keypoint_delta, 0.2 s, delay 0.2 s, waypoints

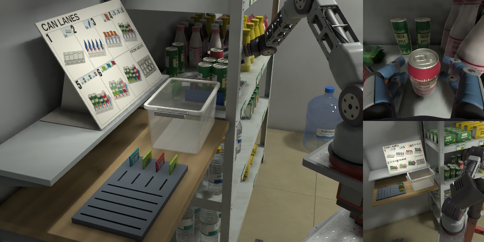R 144 518 1710, -90 34 27, 28 0 96, 75, tips 19 -46 146, 18 45 146, -18 45 146, -18 -45 146. Base. Camera 600, 0 44 90, 100 1 0

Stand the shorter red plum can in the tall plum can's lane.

R499500500499500497502500505t500501500i500500500m500499500r500501500 B500500500
